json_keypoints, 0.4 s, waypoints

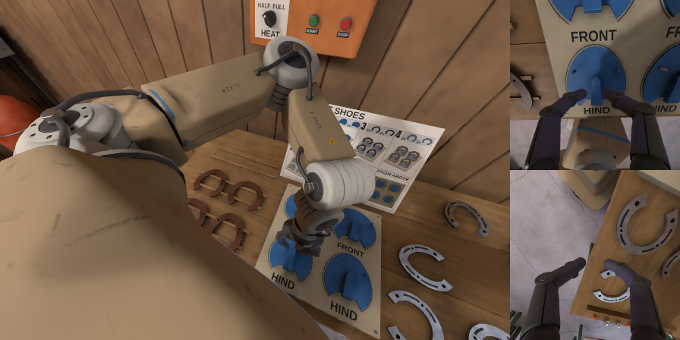R 310 -314 97, 0 0 -100, 73 68 0, 27, tips 0 -22 146, 0 21 146. L 247 102 74, -1 0 -100, 43 -90 -1, 24, tips 0 20 145, 0 -20 146. Base. Head 49 51. Camera 69 56 599, 41 48 -78, 76 -65 0
{"right": {"points": [309.3, -314.0, 217.0, 292.5, -329.6, 96.9, 326.7, -297.7, 97.0], "thumb": [0.0, -22.1, 146.5], "index": [0.0, 21.2, 146.4]}, "left": {"points": [247.9, 101.3, 193.9, 256.0, 82.0, 73.7, 237.2, 121.7, 74.1], "thumb": [0.0, 20.5, 144.9], "index": [0.0, -20.0, 146.4]}, "base": [0.0, 0.0, 0.000], "head": [0.863, 0.887]}

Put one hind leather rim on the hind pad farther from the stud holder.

{"right": {"points": [309.4, -313.4, 217.2, 292.7, -328.7, 97.1, 326.7, -296.8, 97.3], "thumb": [0.0, -21.1, 145.8], "index": [0.0, 20.6, 146.3]}, "left": {"points": [246.3, 101.0, 209.1, 256.4, 80.5, 88.9, 236.2, 123.1, 89.2], "thumb": [0.0, 22.4, 145.8], "index": [0.0, -20.8, 146.7]}, "base": [0.0, 0.1, 0.000]}
